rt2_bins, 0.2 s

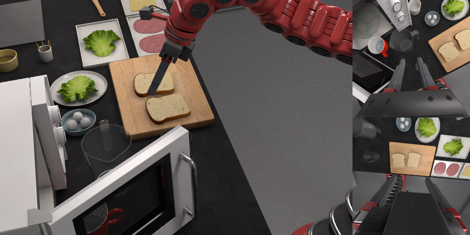R 643 -308 384, 0 0 -100, 0 -100 0, 80. L 686 9 282, 41 -11 -91, -43 -90 -8, 34. Camera 828 1059 1079, -13 -75 -65, -97 22 -6

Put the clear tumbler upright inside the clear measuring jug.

0 128 128 128 128 128 128 0 110 109 120 123 131 137 146
